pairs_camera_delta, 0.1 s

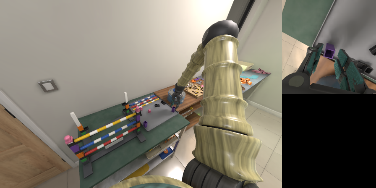R 347 121 973, 0 82 57, -71 -41 58, 41. Base. Camera 744, 0 -82 -57

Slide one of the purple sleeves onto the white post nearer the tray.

position x=+0 y=+19 z=+14 rotation rx=+0.4 ry=+0.3 rz=+0.2 | base forward=+0 left=+0 turn_left=+0.0
